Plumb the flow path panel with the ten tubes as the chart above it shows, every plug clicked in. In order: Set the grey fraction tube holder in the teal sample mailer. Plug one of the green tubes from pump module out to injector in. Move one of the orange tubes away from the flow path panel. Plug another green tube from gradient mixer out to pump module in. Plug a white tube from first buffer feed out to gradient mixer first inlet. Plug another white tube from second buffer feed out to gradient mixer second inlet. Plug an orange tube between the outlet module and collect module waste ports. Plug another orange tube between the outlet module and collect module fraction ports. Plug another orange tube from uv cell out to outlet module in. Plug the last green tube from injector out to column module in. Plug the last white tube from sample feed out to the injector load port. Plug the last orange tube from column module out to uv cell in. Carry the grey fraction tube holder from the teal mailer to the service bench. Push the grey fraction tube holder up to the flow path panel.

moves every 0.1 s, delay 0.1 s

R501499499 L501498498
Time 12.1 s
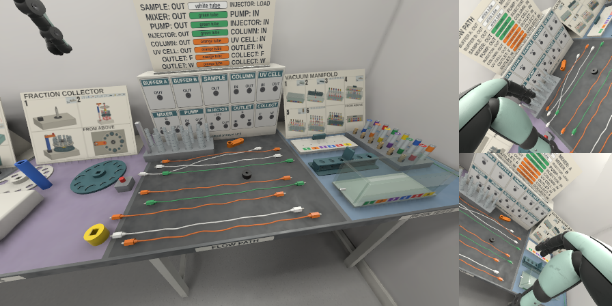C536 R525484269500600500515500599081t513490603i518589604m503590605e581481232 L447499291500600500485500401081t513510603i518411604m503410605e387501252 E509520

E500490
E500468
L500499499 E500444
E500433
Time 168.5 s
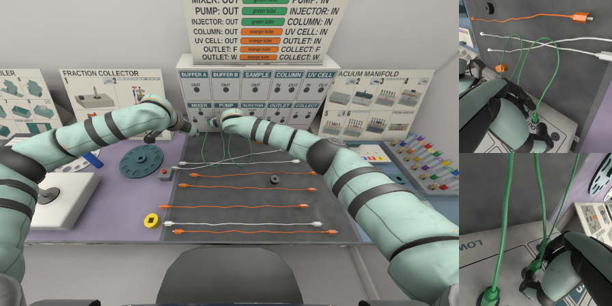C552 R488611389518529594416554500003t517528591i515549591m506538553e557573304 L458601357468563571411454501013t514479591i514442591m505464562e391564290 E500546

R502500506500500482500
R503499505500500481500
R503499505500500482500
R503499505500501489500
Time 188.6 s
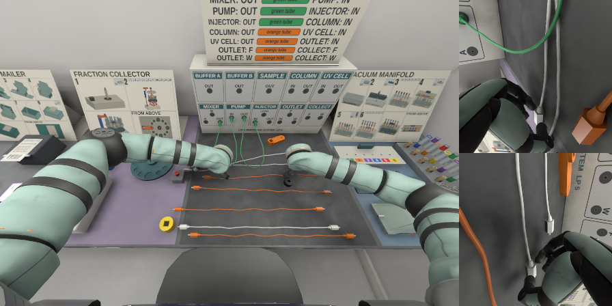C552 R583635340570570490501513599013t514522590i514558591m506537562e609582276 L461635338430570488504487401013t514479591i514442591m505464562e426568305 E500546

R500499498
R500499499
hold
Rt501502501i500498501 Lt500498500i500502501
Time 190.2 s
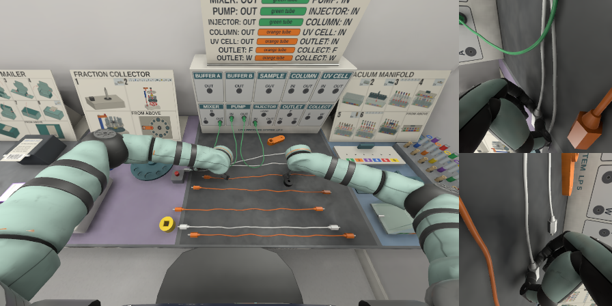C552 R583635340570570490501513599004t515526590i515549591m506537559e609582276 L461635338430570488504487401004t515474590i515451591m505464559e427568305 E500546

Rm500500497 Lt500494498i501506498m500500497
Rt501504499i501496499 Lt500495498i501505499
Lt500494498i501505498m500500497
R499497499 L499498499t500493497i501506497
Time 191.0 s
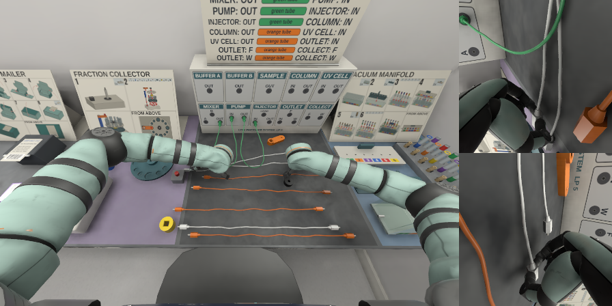C552 R582631340570570490501513599004t515526591i516549592m506537555e609581276 L462631338430570488504487401004t515473590i515451591m505463553e426565305 E500546

R498489499 L500490499m500500501
R499495499500500499500
L499498499t500496499i500504499
hold
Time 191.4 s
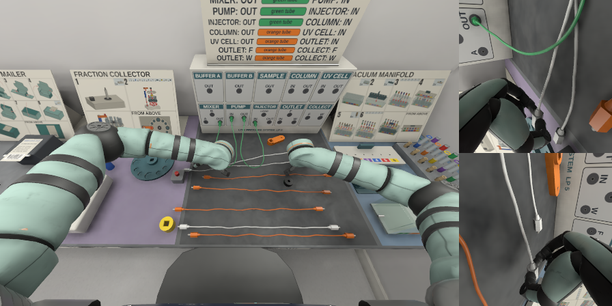C552 R582629340571570490501513599004t515526591i516549592m506537555e609580277 L462629338430570488504487401004t515473590i515451591m505463554e426564306 E500546

R499498498t500505498i500496498 Lt501495498i501505498
R499497493t501507497i501494497 L500497495t501493497i501507497
R498495487m500500499 L501495489t501492496m500500499
R496491476t500508497i501493497 L502492481
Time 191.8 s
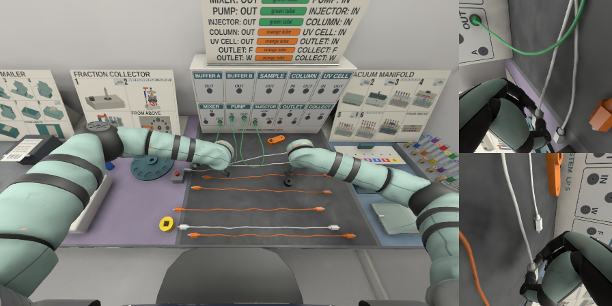C552 R582628337571570490501513599004t515527591i516549592m506537555e610580275 L462628336430570488504487401004t515473591i515452592m505463554e426563306 E500546

R491486468500498500500m500501498e509499491 L502487476500502500500
R480481473500492499500t500509496i501492496e503498498 L502475479499506500500t501491496i502508496
R468478485501487498500t501510495i502491495e495501506 L500465485499510501500t501489495i502509495
R461477497502484498500t501512494i502489494e488501514 L498461495499513501500t501488494i502511494
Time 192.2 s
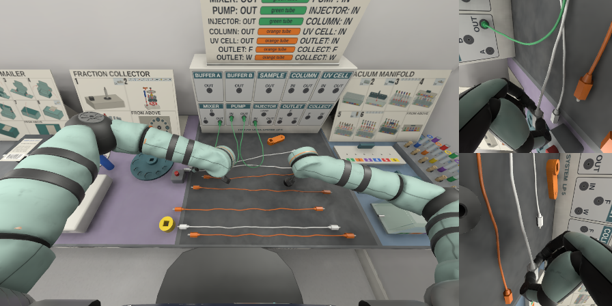C552 R573620328572569499490512599004t515527591i515548592m506538553e611580274 L463618328429570494495487401003t515473591i516452592m505463553e424553307 E500546

R460479504502483498500t501513493i502488493 L497462503498515501500t501487493i502512492
R461479507502483498500t501509496i502492496 L497462507499515501500t501485492i502514491e480489495
R461479508503483498500t501508496i501493496 L498462507499515501500t501484491e478492493
R461481507504482498500 L498463506499515502500i503515491e480493493
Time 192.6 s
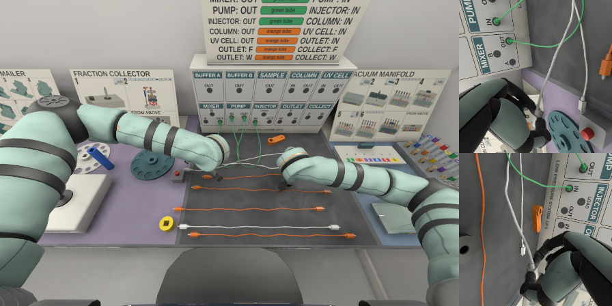C552 R557612331572567521465509593004t515527591i517548592m506538553e605579282 L462602331428569509472484405003t515473591i516452592m505463553e415547305 E500546

R460482507504482497500i499493496 L498464505499515502500e481494493
R460484507503483497500t501509496i500492496 L497468505499515501500
R459485508503483497500t500508496i500493496 L497470507499515501500
R458488509502482496500e479488518 L497474507499515501500
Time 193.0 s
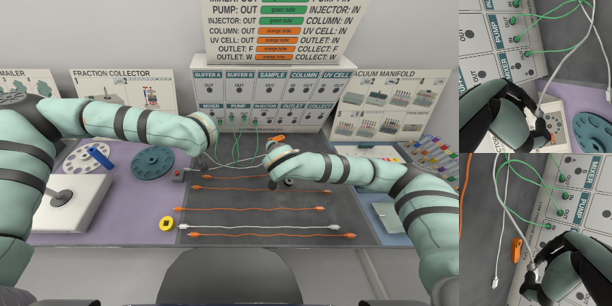C552 R541605335567562540444507583004t515527591i515548592m506538553e596577290 L461589334431568523454483413003t515473591i516452592m505463553e406544301 E500546

R458490509501482496500t501510495i502492495e479486518 L497477507499515501500
R457492509501483497500t501511494i502490494e478487517 L497479507500515501500
R457494509500483497500t501513493i502489493 L497482507500515501500
R456495510498482497500t501514492i502488492 L497485507499515501500
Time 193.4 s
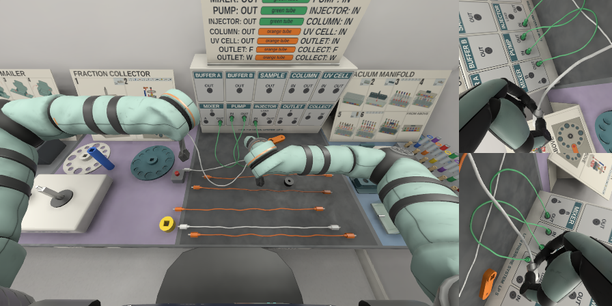C552 R519602341557557559423511563004t515527591i516548592m506538553e586572298 L461579339438568539433481428003t515473591i516452592m505463553e399546297 E500546

R455497510497482497500t501516491i502486491 L497487508499515502500
R455498510496482497500t502516491 L497489508499516502500
R455498511496482497500 L498491507499516501500
R455498511495483497500 L497494508500515501500
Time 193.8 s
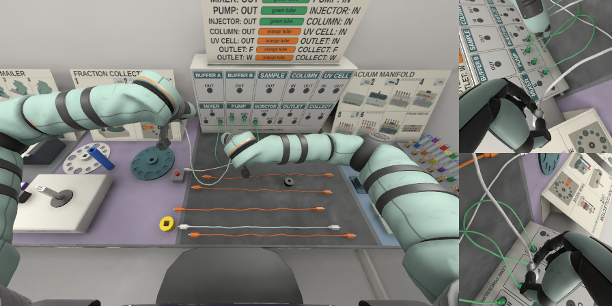C552 R501601346544558569411517543004t515527591i516548592m506538553e574567303 L460575342446567550420478444003t515473591i516452592m505463553e393547293 E500546

R455499511494483497500e472485509 L497496508500515501500
R456500512494482498500 L497497508499515501500
R458501515494482499500 L497497508499515501500
R465509523494485499500 L497498509499516501500
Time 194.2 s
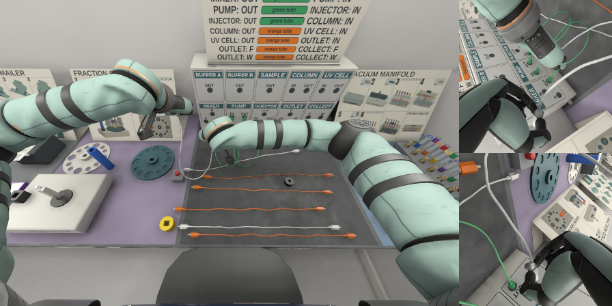C552 R481601352528562573404525516004t515527591i516548592m506538553e561561306 L459573347458568560410476464003t515473591i516452592m505463553e388549289 E500546

R475519532495490500500 L498499509499516501500
R487526537496494501500 L498499509499515501500
R498529538496498501500 L498499508499514501500
R503525537 L499498507500513501500
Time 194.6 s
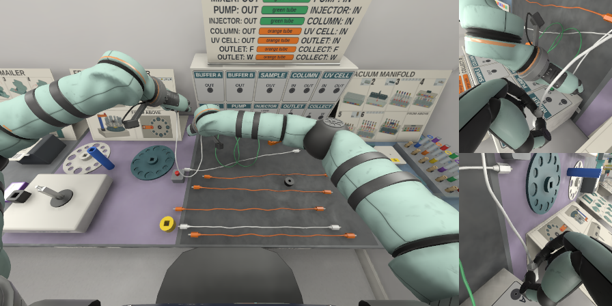C552 R471613368519567571404526501004t515527591i516548592m506538553e549564305 L458573352474568568404475489003t515473591i516452592m505463553e386551286 E500546

R503518533499500501500 L499498505500511501500
R502510524 L499498503500508500500t501488494i502511493m500499499
R502503515 L500498501500504500500t501492497i501507496
R503500506 L501498500500502500500
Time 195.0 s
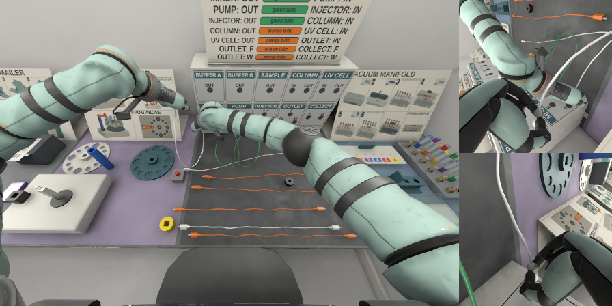C552 R471618380519568571403526501004t515527591i516548592m506538553e538566303 L457573354482568571403474501004t515473591i515452592m505462552e385552285 E500546

Rt501515492i502487492 Lt501492496
Rt501510495i502491495
Rt501508496i501493496
hold
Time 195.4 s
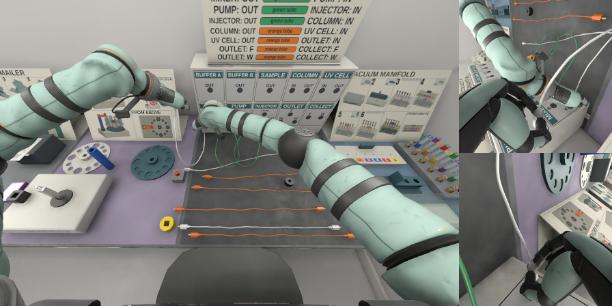C552 R471618380519568571403526501004t516527591i517548592m506538553e538566303 L457573354483569571403474501004t516473591i516452592m505462552e385552285 E500546

hold
R502498498
R503498497
L502498498
